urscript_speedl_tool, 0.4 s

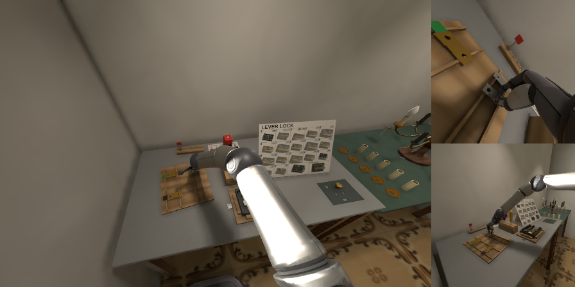R -117 655 492, 0 100 0, -30 0 96, 0, tips 13 31 104, 13 49 105, 5 37 55, -8 34 49. Base. Camera 1510, 0 68 73, 100 0 0

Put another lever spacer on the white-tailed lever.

speedl(in_tool([-0.088, -0.177, -0.041, -0.01, 0.00, 0.00]), a=5)
rq_move(255)
set_thumb([0.000, 0.000, 0.000])
set_index([0.000, 0.000, 0.000])
set_middle([0.000, 0.003, -0.003])
set_ring([0.000, 0.002, -0.003])
set_base([0.000, 0.000, 0.000])
